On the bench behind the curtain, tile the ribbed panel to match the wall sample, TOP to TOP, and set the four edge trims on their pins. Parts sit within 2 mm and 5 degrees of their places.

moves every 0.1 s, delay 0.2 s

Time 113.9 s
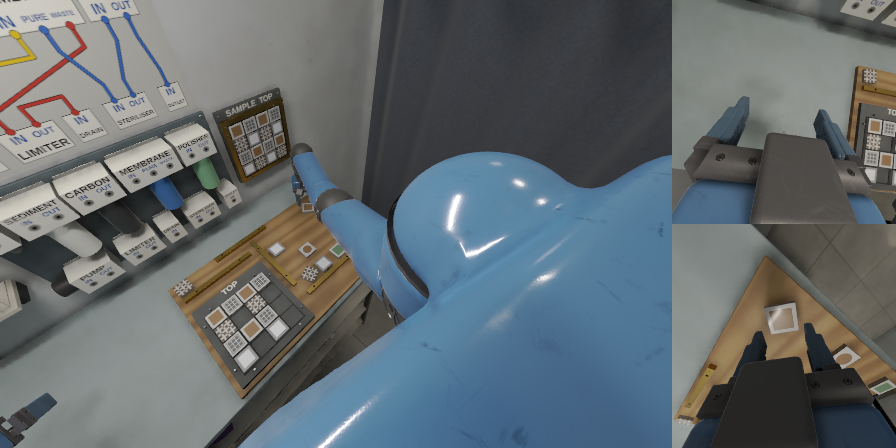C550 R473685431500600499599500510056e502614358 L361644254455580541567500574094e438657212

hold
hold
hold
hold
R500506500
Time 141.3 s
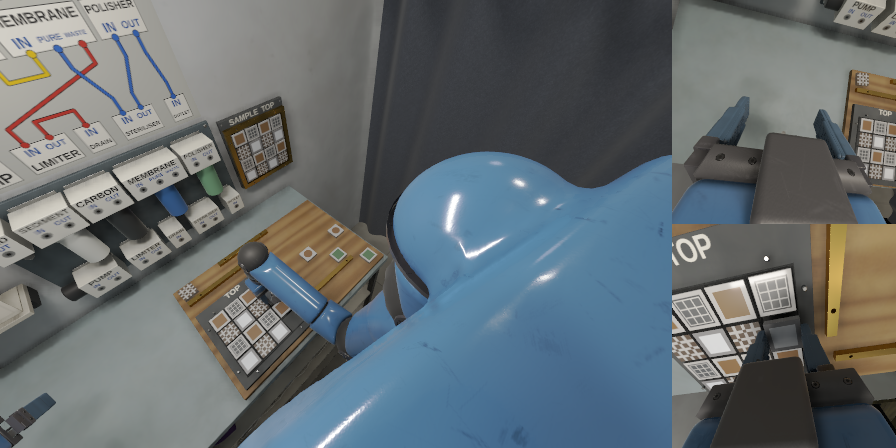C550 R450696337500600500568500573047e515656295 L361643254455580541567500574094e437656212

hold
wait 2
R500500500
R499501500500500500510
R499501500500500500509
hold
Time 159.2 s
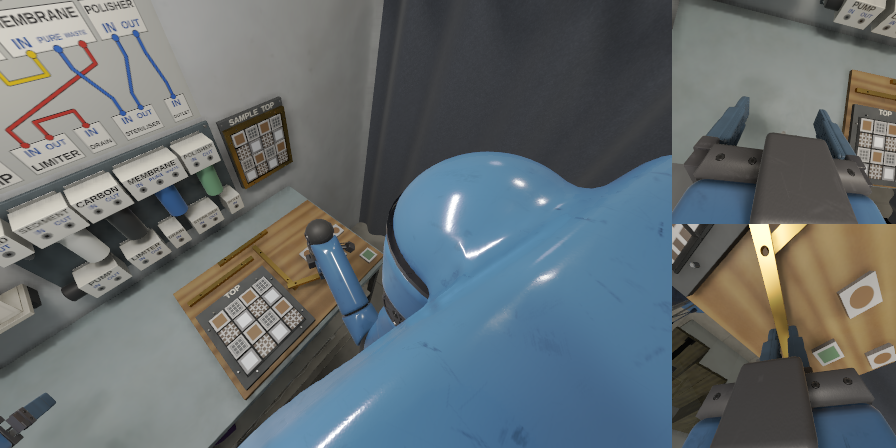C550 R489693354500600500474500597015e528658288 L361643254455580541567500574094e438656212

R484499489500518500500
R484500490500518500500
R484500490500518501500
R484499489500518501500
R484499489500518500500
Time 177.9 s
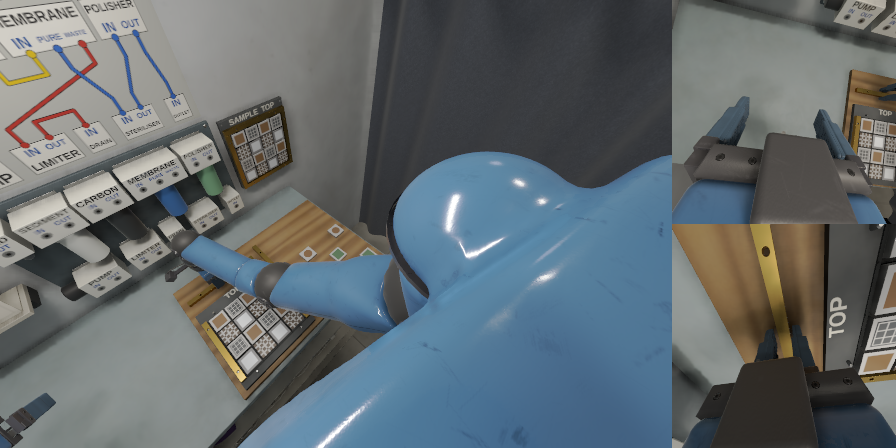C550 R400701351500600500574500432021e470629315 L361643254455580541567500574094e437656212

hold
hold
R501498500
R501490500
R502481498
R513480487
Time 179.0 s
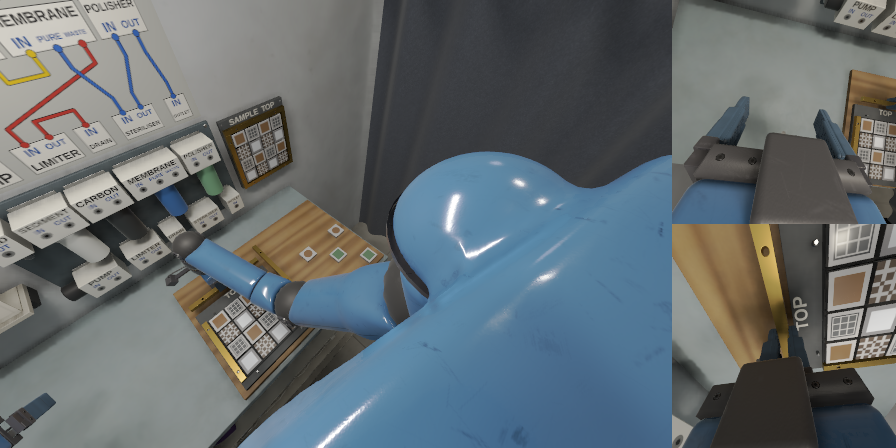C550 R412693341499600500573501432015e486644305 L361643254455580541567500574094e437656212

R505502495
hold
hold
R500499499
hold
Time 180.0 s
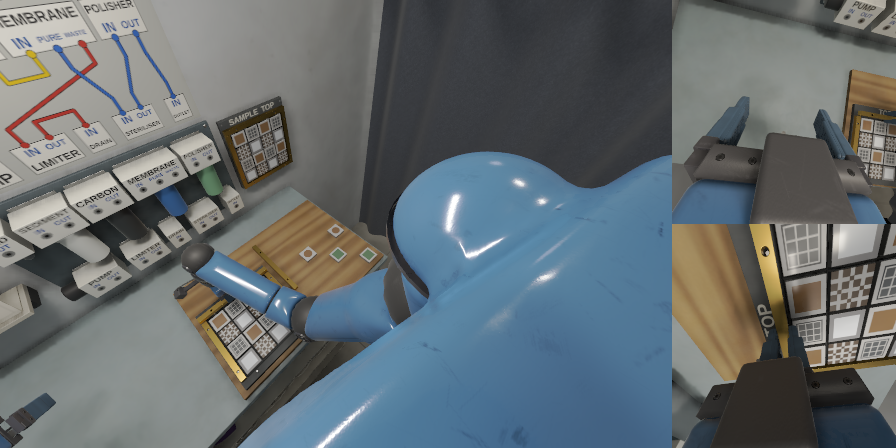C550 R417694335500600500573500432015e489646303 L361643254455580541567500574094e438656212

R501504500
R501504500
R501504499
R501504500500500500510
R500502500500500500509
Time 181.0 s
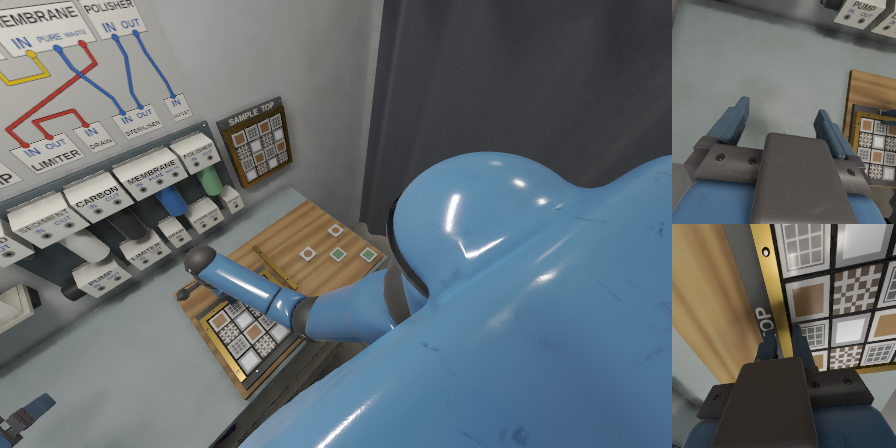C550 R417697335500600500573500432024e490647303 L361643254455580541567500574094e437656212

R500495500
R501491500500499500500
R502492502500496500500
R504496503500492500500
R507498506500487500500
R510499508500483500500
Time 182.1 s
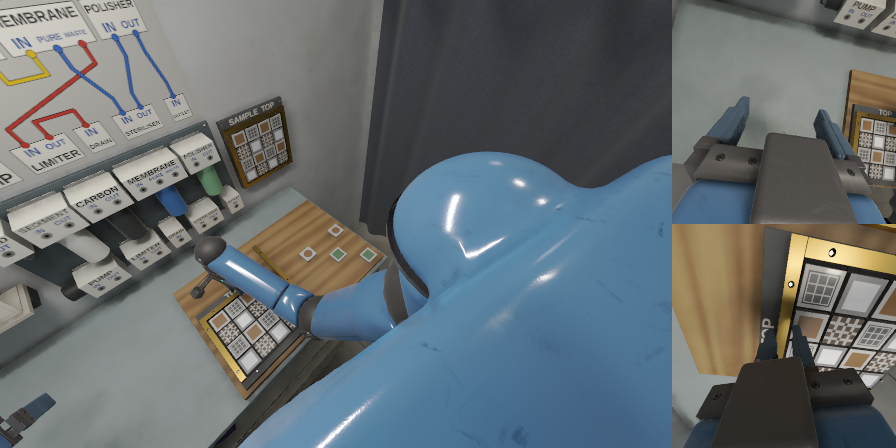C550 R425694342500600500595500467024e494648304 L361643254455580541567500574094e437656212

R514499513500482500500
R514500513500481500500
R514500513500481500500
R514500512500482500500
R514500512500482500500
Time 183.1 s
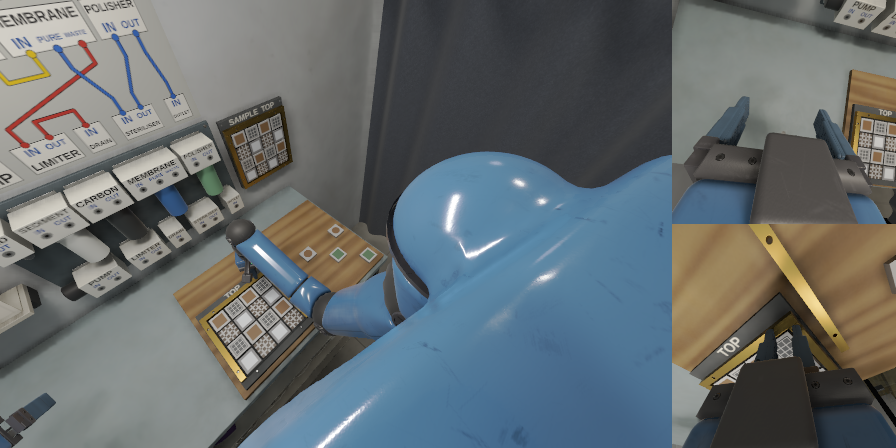C550 R441694358500600500591500541024e501650308 L361643254455580541567500574094e437656212

R514500512500482499500
R513501511500482500500
R511502510500483500500
R508504508500487500500
R505506505500491500500
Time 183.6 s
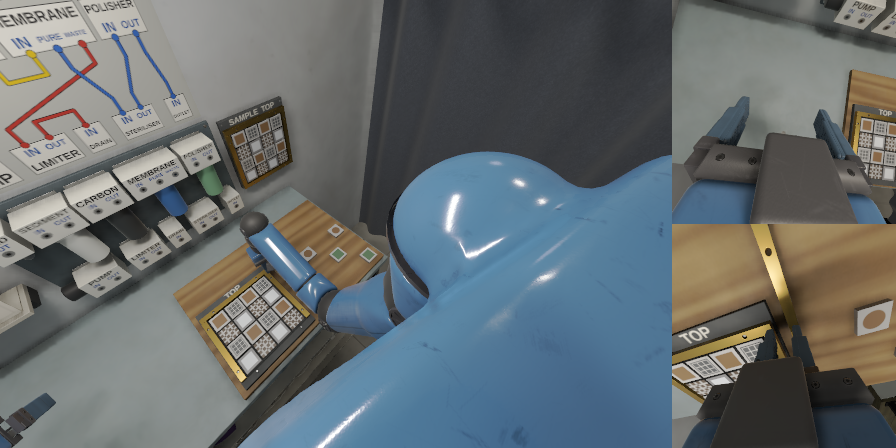C550 R447694363500600500574500567024e504651309 L361643254455580541567500574094e437656212

R503505502500495500500
R502503501
hold
hold
hold
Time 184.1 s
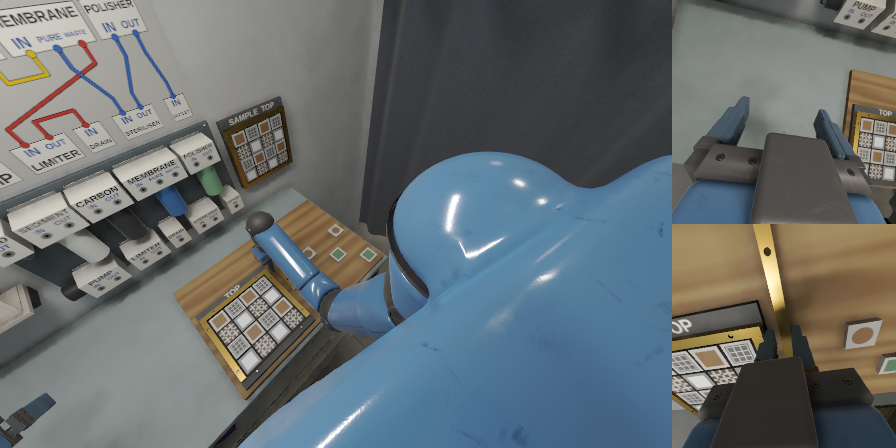C550 R449697365500600500568500573024e505651310 L361643254455580541567500574094e437656212

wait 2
R500506501
R499511501
R500510500
R500507500
R500504500
hold
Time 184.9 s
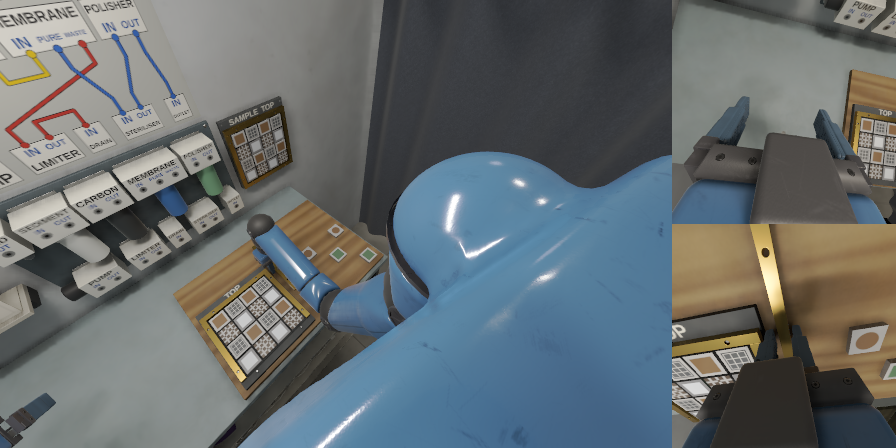C550 R449701365500600500568500573024e505651309 L361643254455580541567500574094e437656212

hold
R500500500501500500476
hold
R500499500500500500500
hold
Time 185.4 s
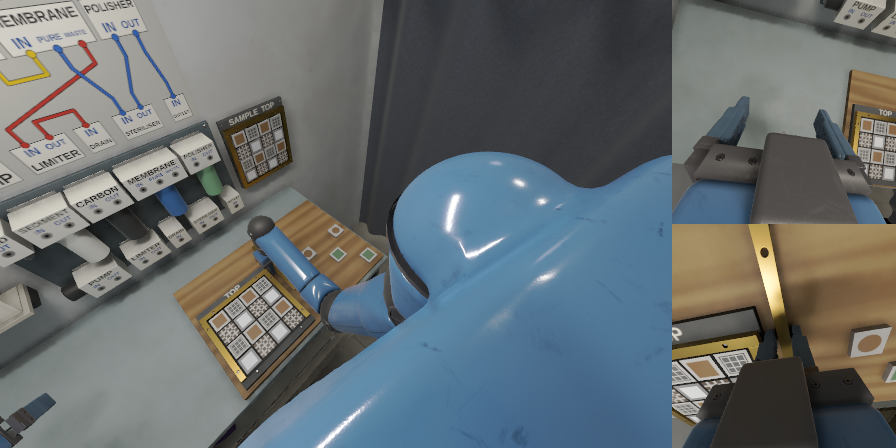C550 R448701365500600500568500573024e505651309 L361643254455580541567500574094e437656212

hold
hold
R501499500
R501491499
R500481499500499500500
R500480496500496500500
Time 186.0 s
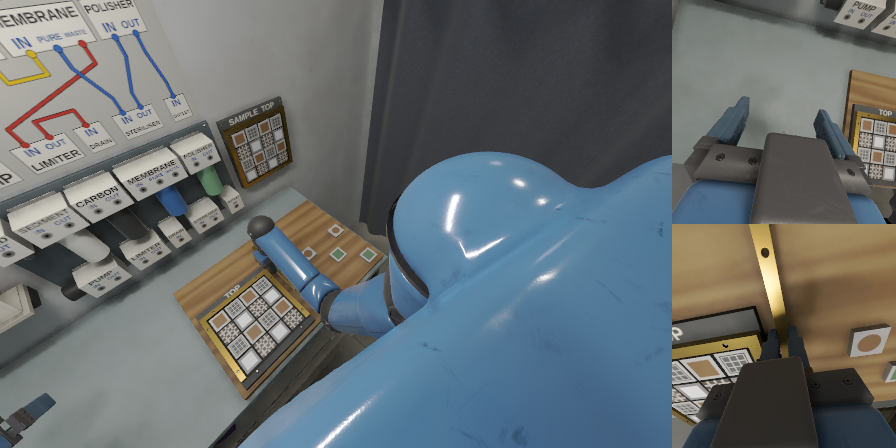C550 R449700365500600500568500573015e505651309 L361643254455580541567500574094e438656212

R502484492500492500500
R504491487500487500500
R505497482500483500500
R506499476500482500500
R507499473500482500500
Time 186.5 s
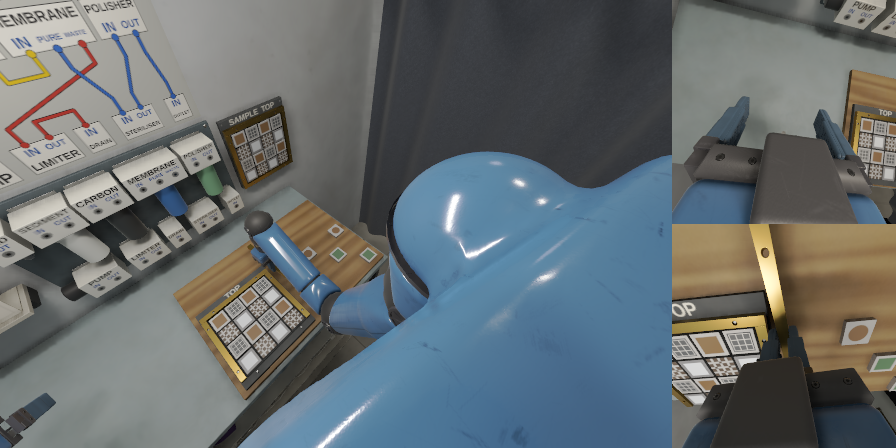C550 R450693360500600500556500583015e507652306 L361643254455580541567500574094e438656212

R508500472500481500500
R508500472499481500500
R507499472499482499500
R507499472500482500500
R508500472500481500500
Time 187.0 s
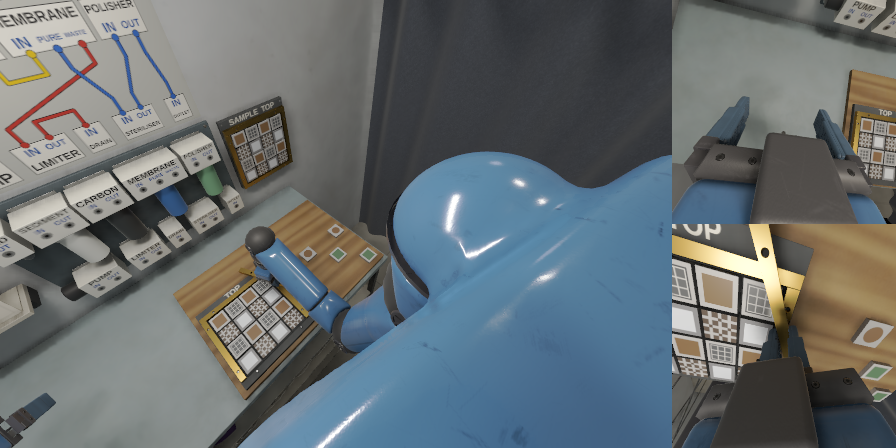C550 R454693344500600500519500598015e515656297 L361643254455580541567500574094e437656212

R508500472500481500500
R507500472500482500500
R507500472499482500500
R507499472499482500500
R507499472500482500500
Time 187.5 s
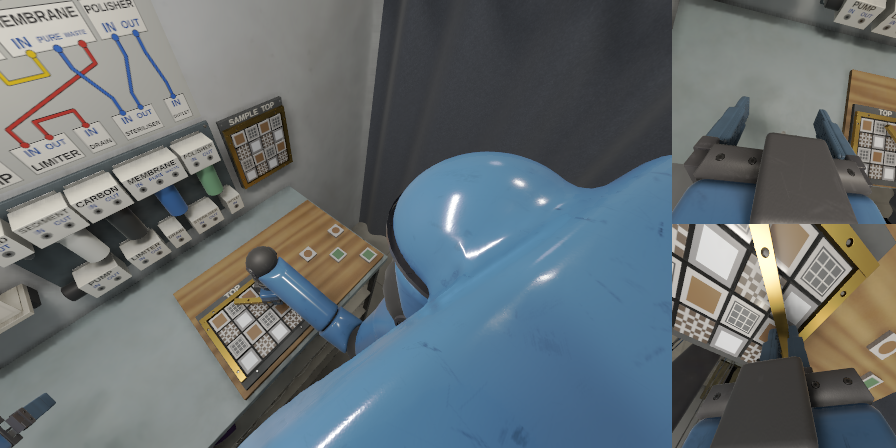C550 R458693329500600500483500599015e524658289 L361643254455580541567500574094e437656212

R508500472500481500500
R508500472500481500500
R507499472500482500500
R507499472499482500500
R507500475499482500500
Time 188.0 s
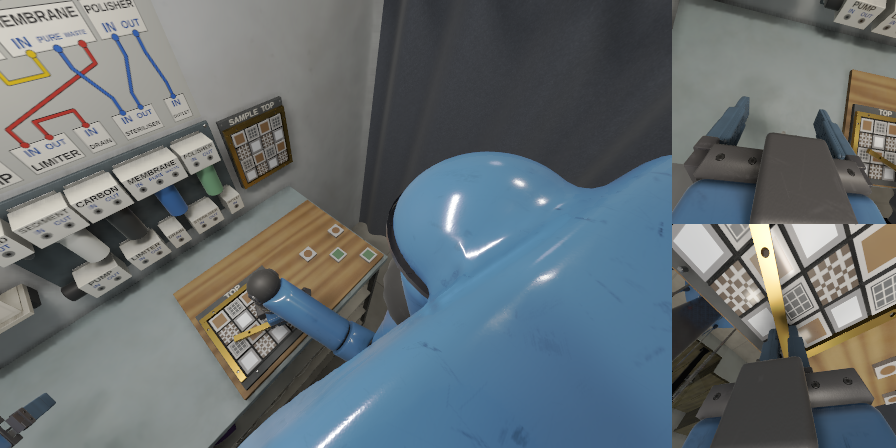C550 R462693314500600501453499588015e533658283 L361643254455580541567500574094e437656212

R506501479500484500500
R504501484500487500500
R503501489499491500500
R501502493499495500500
R500502496
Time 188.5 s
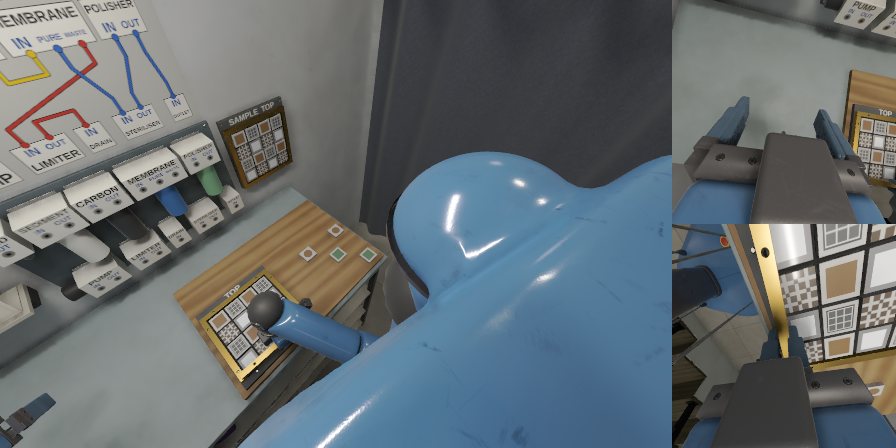C550 R465693303500600501429500570015e539658282 L361643254455580541567500574094e437656212

hold
hold
hold
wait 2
R500501500
R500502500
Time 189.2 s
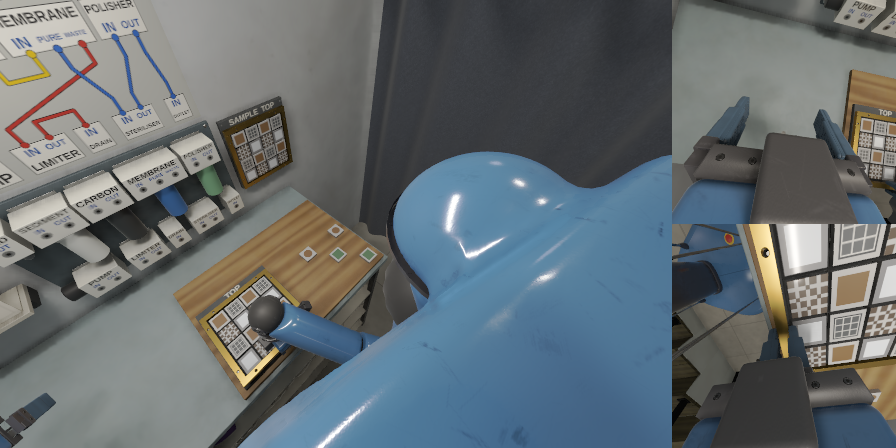C550 R465694301500600500427500568015e540658282 L361643254455580541567500574094e437656212

R500503500
R500504500
R500504500
R500504499500500500510
R501502500500500500509
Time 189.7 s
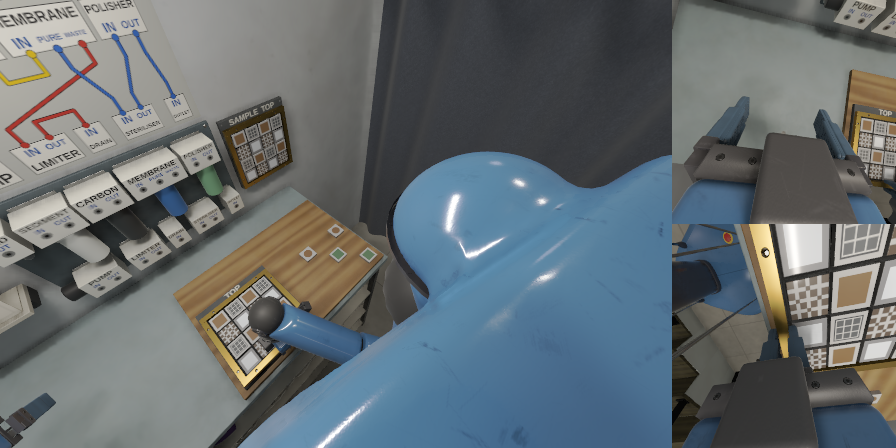C550 R465696302500600500427500568015e540658282 L361643254455580541567500574094e438656212

hold
hold
hold
hold
R500499500
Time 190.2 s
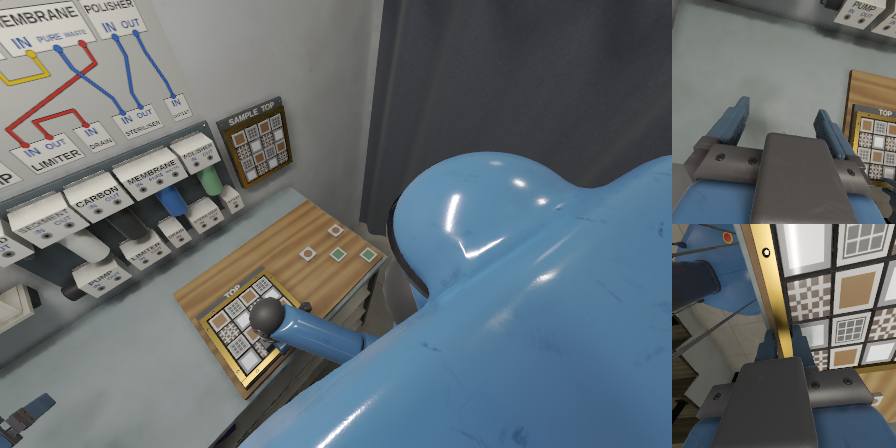C550 R465697302500600500427500568024e540657282 L361643254455580541567500574094e437656212

R500492500
R500486501500500500536
R500489506500502500500
R500495513500504500500
R500498524500506500500
R501500533500508500500
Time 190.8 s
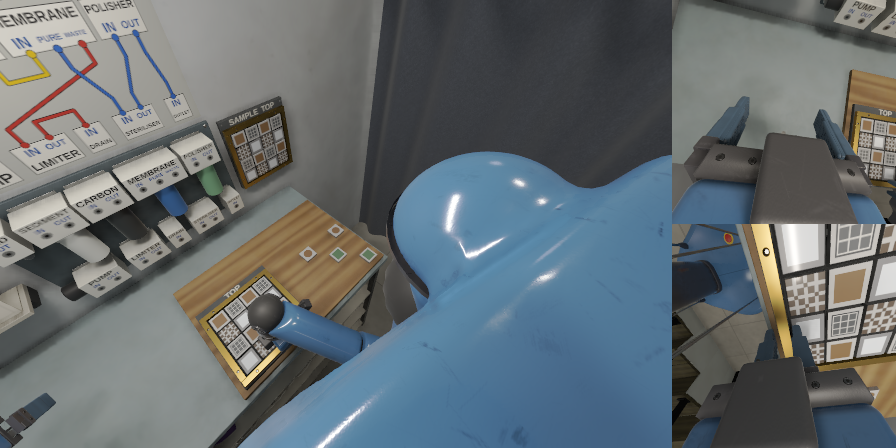C550 R465693305500600500429500570025e538658282 L361643254455580541567500574094e437656212

R502500541500509500500
R502500547500509500500
R502500550501509500500
R502499551501510500500
R502498551501510499500
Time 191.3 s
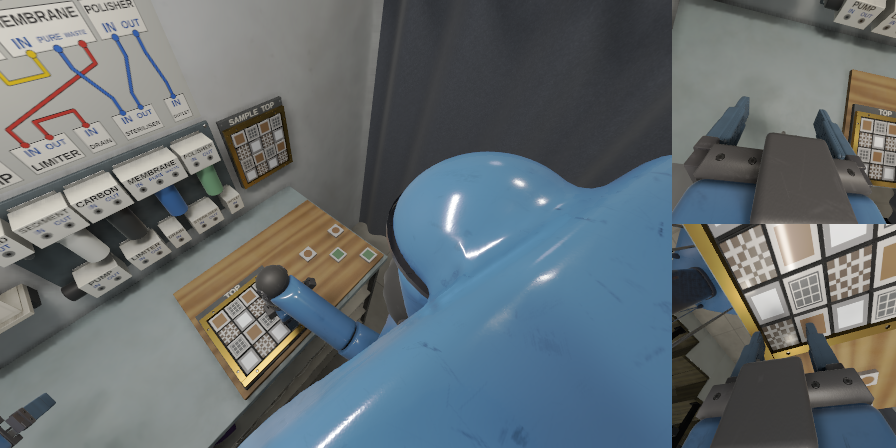C550 R466693325500600499440500580060e529658285 L361643254455580541567500574094e437656212

R502497551501509499500
R502495551501509500500
R502493550501509500500
R502491550500509500500
R502489550500509500500
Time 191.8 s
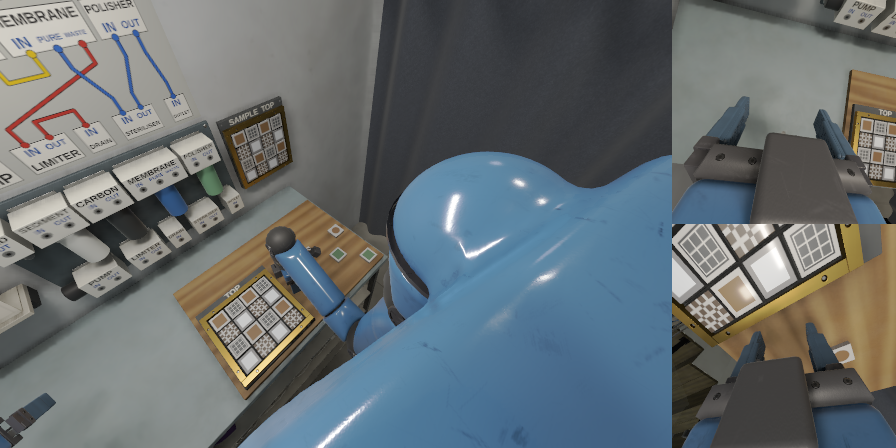C550 R467691353500600500456500590060e518656299 L361643254455580541567500574094e438656212

R502487550501509500500
R502485550501509500500
R502485545501509500500
R502487538501508500500
R501492529501506500500
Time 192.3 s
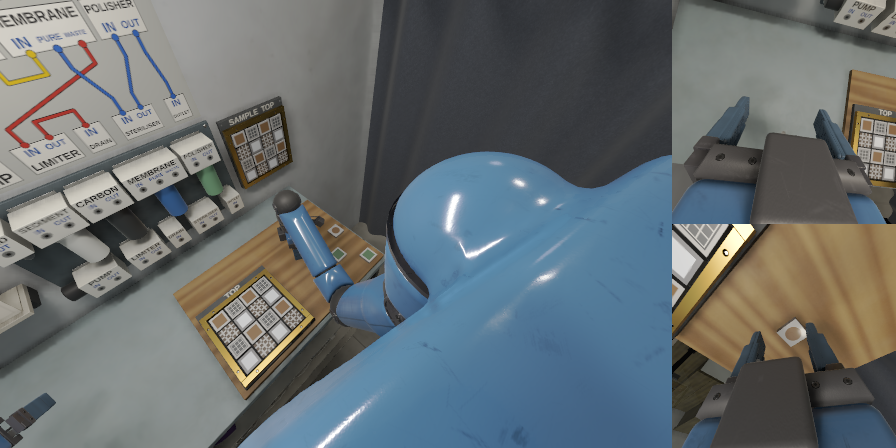C550 R468684383500600500473500596060e509649318 L361643254455580541567500574094e437656212

R500496520501505500500
R500498511
R501498505500501500500
R501499502
hold
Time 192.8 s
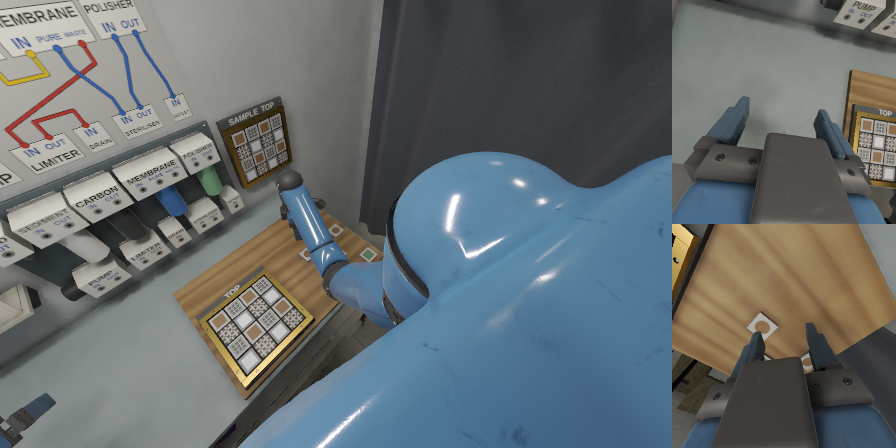C550 R468681392500600500481500598060e506645326 L361643254455580541567500574094e437656212

hold
hold
hold
hold
hold
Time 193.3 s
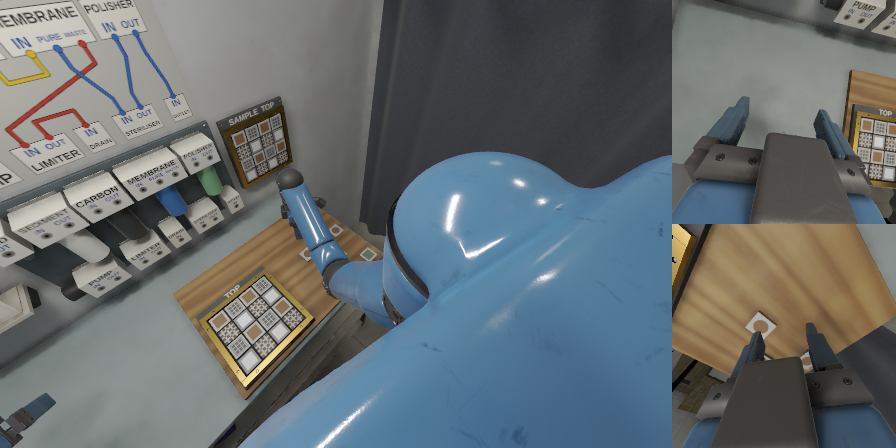C550 R468681393500600500481500598060e506645326 L361643254455580541567500574094e437656212

hold
hold
hold
hold
hold
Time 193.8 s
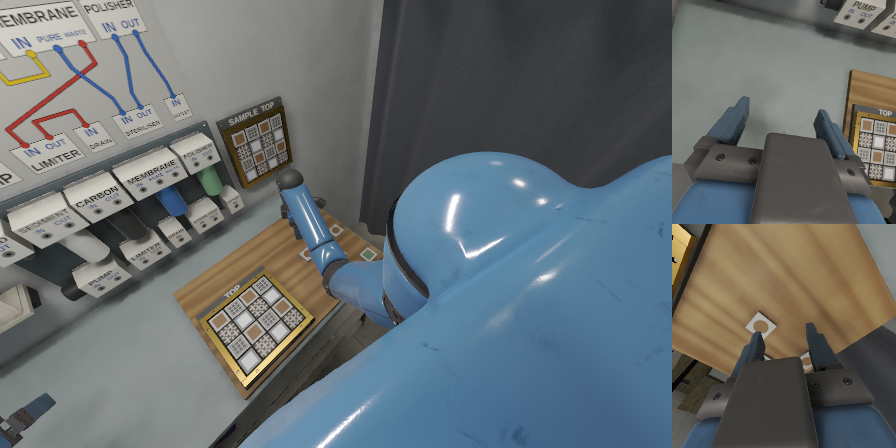C550 R468681393500600500481500598060e506645326 L361643254455580541567500574094e437656212

done
